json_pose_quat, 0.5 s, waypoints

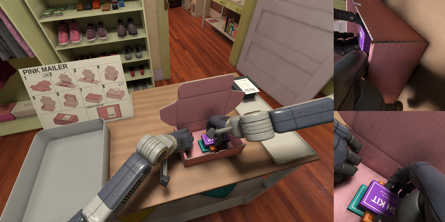R 460 -31 61, 0 5 -100, 100 6 0, 45, tips 16 16 124, 21 76 126, 4 76 125, -12 75 122, -27 73 110. L 484 105 26, 61 6 -79, 0 100 8, 40, tips 15 -19 124, 21 -74 125, 4 -74 125, -12 -75 122, -28 -77 109. Base. Camera 154 183 584, 68 -8 -73, -18 -98 -5
{"right": {"position": [0.460, -0.031, 0.061], "rotation": [0.019, -0.686, -0.727, -0.017], "gripper": 0.045, "thumb": [0.016, 0.016, 0.124], "index": [0.021, 0.076, 0.126], "middle": [0.004, 0.076, 0.125], "ring": [-0.012, 0.075, 0.122], "little": [-0.027, 0.073, 0.110]}, "left": {"position": [0.484, 0.105, 0.026], "rotation": [0.324, 0.014, 0.945, 0.036], "gripper": 0.040, "thumb": [0.015, -0.019, 0.124], "index": [0.021, -0.074, 0.125], "middle": [0.004, -0.074, 0.125], "ring": [-0.012, -0.075, 0.122], "little": [-0.028, -0.077, 0.109]}, "base": [0.000, 0.000, 0.000]}

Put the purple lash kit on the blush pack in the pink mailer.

{"right": {"position": [0.460, -0.031, 0.050], "rotation": [0.019, -0.685, -0.728, -0.018], "gripper": 0.030, "thumb": [0.016, 0.029, 0.122], "index": [0.021, 0.069, 0.125], "middle": [0.004, 0.072, 0.124], "ring": [-0.012, 0.073, 0.121], "little": [-0.028, 0.074, 0.110]}, "left": {"thumb": [0.016, -0.019, 0.124], "little": [-0.028, -0.078, 0.109]}}
